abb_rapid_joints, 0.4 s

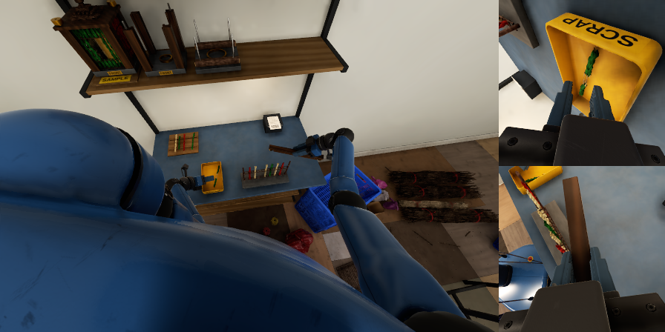R joints -7 40 49 45 -92 -93, 626 7 220, -13 69 -71, 98 18 0, 24. L joints 61 -8 85 49 -78 135, 369 400 54, 68 -31 -67, -23 78 -59, 26. Torso joints 830. Base. Camera 91 27 919, 45 20 -87, 41 -91 0
T_ROB_R: MoveAbsJ [-6.7,40.0,49.2,44.8,-92.1,-93.1], vmax, fine, tool0;
T_ROB_R: g_MoveTo 24.4;
T_ROB_L: MoveAbsJ [61.5,-8.1,85.3,49.2,-78.3,135.1], vmax, fine, tool0;
T_ROB_L: g_MoveTo 26.3;
Set_torso [830.2];
Set_base [0.0,0.0,0.0];

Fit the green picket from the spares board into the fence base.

T_ROB_R: MoveAbsJ [-6.8,40.1,49.0,44.8,-92.1,-93.1], vmax, fine, tool0;
T_ROB_R: g_MoveTo 0.3;
T_ROB_L: MoveAbsJ [58.0,-4.5,89.5,45.1,-76.4,142.3], vmax, fine, tool0;
Set_base [0.0,-0.1,0.0];
